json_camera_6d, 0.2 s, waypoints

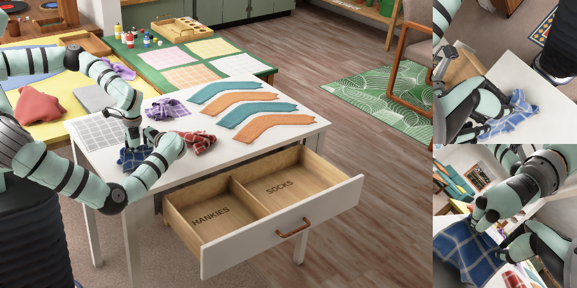R -248 -3 1652, -33 40 85, -43 -87 24, 0, tips 13 30 105, 14 42 105, 5 38 52. L -304 17 1622, -34 40 85, -43 -87 24, 0, tips 13 -31 105, 15 -42 105, 5 -38 53. Base. Camera 1853, 2 -84 -55
{"right": {"position": [-0.248, -0.003, 1.652], "rotation": [-0.839, 0.291, -0.459, -0.434, -0.868, 0.243], "gripper": 0.000, "thumb": [0.013, 0.030, 0.105], "index": [0.014, 0.042, 0.105], "middle": [0.005, 0.038, 0.052]}, "left": {"position": [-0.304, 0.017, 1.622], "rotation": [-0.838, 0.284, -0.466, -0.430, -0.870, 0.243], "gripper": 0.000, "thumb": [0.013, -0.031, 0.105], "index": [0.015, -0.042, 0.105], "middle": [0.005, -0.038, 0.053]}, "base": [0.000, 0.000, 0.000]}

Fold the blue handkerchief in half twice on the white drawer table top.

{"right": {"position": [-0.247, -0.001, 1.653], "rotation": [-0.839, 0.291, -0.460, -0.431, -0.871, 0.237], "gripper": 0.000, "thumb": [0.015, 0.048, 0.098], "index": [0.018, 0.024, 0.096], "middle": [0.005, 0.038, 0.052]}, "left": {"position": [-0.304, 0.018, 1.622], "rotation": [-0.841, 0.283, -0.462, -0.426, -0.872, 0.242], "gripper": 0.000, "thumb": [0.015, -0.050, 0.097], "index": [0.017, -0.023, 0.096], "middle": [0.005, -0.038, 0.052]}, "base": [0.000, 0.000, 0.000]}
